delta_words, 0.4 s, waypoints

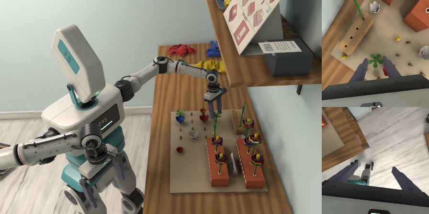R -250 824 608, 0 100 0, -59 0 -81, 128. L 248 1096 1310, 10 99 -10, -73 0 -68, 56. Base. Camera 1164, -5 61 79, 100 8 0

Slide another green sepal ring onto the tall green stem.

R right 0 L left 23 up 115 near 107 tipaway 0 close 3 B500500500
